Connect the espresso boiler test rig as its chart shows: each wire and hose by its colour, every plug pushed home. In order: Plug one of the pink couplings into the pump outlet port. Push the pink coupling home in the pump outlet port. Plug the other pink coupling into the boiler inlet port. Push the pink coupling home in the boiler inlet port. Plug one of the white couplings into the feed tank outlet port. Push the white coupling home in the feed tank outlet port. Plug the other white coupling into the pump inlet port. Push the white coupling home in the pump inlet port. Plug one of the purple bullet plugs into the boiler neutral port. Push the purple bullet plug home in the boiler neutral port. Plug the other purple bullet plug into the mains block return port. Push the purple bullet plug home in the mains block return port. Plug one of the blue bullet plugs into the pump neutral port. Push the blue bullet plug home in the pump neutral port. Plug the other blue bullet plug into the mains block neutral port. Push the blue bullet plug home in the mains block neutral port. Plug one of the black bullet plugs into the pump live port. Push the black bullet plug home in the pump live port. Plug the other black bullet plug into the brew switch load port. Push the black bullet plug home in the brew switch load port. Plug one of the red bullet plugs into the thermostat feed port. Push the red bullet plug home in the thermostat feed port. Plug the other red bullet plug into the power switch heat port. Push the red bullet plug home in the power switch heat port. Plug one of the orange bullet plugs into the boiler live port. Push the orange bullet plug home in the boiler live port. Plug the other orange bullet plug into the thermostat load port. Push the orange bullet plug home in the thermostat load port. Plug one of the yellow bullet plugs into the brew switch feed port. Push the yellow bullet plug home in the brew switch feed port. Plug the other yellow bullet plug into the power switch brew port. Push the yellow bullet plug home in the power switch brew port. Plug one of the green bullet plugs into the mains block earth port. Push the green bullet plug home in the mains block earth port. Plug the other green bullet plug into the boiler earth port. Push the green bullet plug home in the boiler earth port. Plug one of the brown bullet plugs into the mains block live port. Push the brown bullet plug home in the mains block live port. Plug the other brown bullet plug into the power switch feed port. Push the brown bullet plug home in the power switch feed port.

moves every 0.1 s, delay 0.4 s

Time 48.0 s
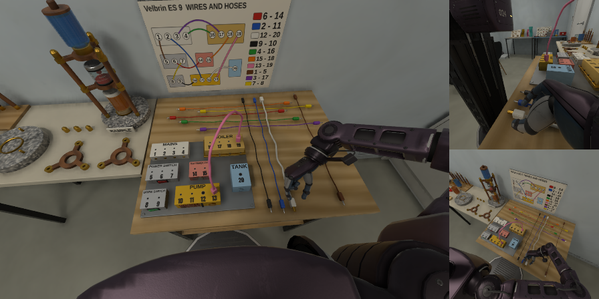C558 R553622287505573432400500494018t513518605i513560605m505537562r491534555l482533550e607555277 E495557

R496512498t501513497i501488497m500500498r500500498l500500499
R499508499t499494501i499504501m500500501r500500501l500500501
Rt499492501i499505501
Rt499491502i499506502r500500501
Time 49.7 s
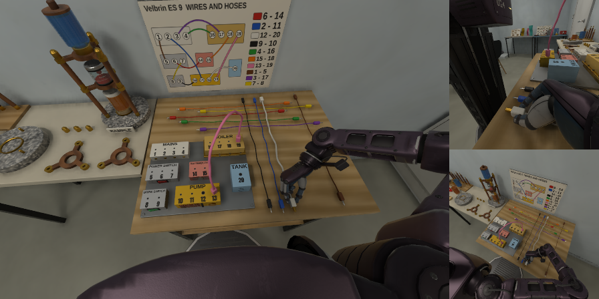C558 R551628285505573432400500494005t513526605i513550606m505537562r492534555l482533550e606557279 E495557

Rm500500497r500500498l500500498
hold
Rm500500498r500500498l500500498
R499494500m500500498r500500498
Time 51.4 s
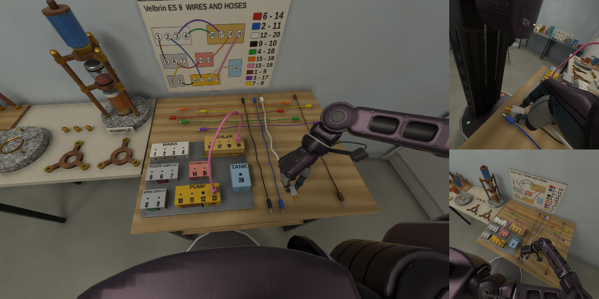C558 R544607288511593465405500470004t513528604i513550605m506538552r491535547l482535543e610550273 E495557

R488475502515489508500
R488475503515489509500
R488476503514488510500
R488477503514488510500
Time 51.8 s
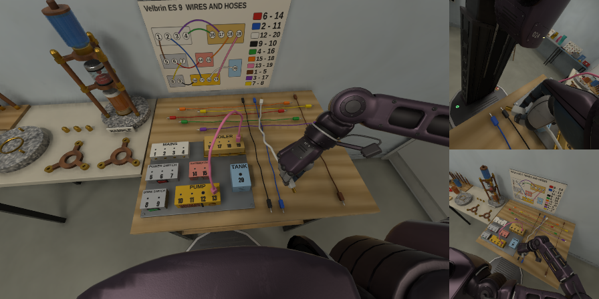C558 R540597289506599488410500455004t513528604i513550605m506538552r491535547l482535543e610547271 E495557

R486481503514489511500
R484486505514489511500
R482496506513489512500
R481508507513488512500
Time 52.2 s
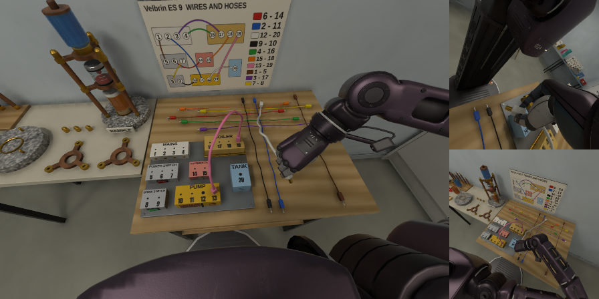C558 R535588291495600508418500442004t513528604i513550605m506538552r491535547l482535543e611545269 E495557

R481516507512488513500
R482519506512489513500
R483520506511489514500
R483520506512489514500e498506504
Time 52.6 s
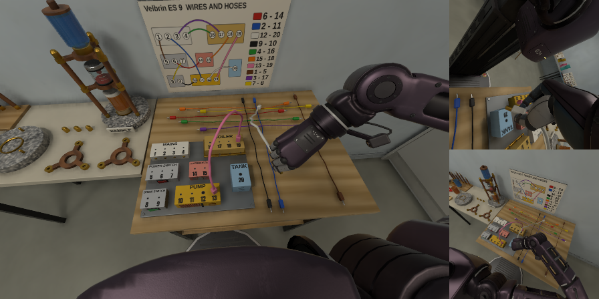C558 R529584294478595524428500431004t513528604i513550605m506538552r491535547l482535543e611544269 E495557

R483520507511489515500e497508507
R484520507510489515500
R485522506509489515500
R486522506509489515500
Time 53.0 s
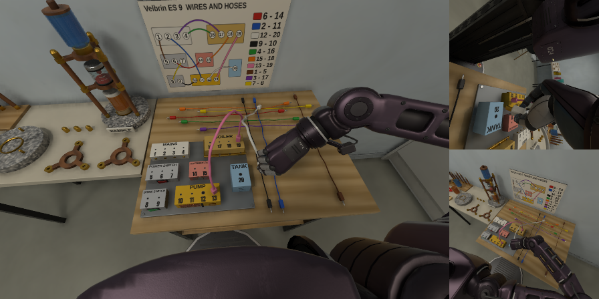C558 R522591296457584532439500420004t513528604i513550605m506538552r491535547l482535543e610547271 E495557

R489522505507491512500
R493520503504495507500
R496514501502498502500
R498507499
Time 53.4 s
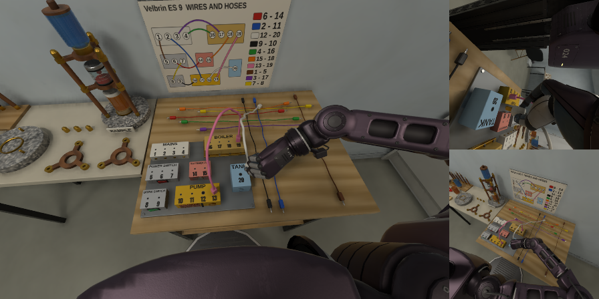C558 R516598299439571534450499413004t513528604i513550605m506538552r491535547l482535543e609551275 E495557

hold
hold
hold
R499500500
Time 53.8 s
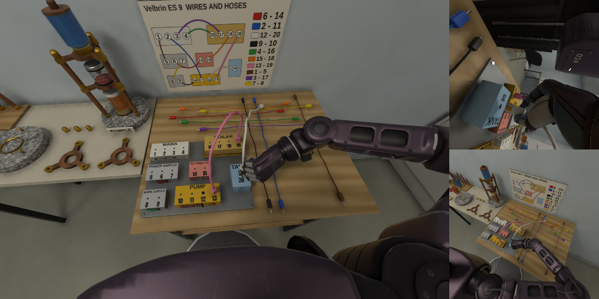C558 R513605300429562533458500409004t513528604i513550605m506538552r491535547l482535543e607556278 E495557

hold
R499501500
R500504500
R500506500
